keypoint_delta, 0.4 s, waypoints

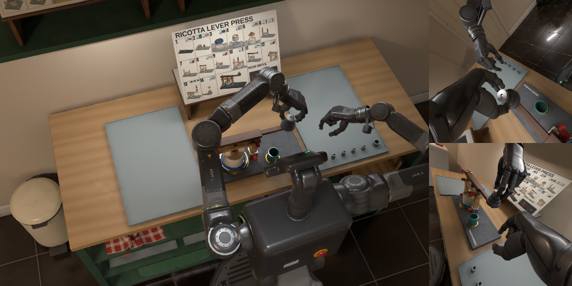R 442 1528 975, -36 93 -12, -82 -25 51, 15, tips 15 26 124, 15 69 125, 7 43 74, -10 41 66, -22 39 60. L 297 1467 993, -5 100 -1, -100 -5 2, 37, tips 16 -20 124, 24 -72 125, 6 -72 125, -10 -42 58, -22 -40 53. Base. Camera 1708, 1 86 51, 100 -1 0

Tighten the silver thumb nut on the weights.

R500500500504501497496498502t500500500i500500500m500500500r500500499l500500500 L500500499513501457490500542t499500501i500498500m500499500r500501505l501500504 B500500500
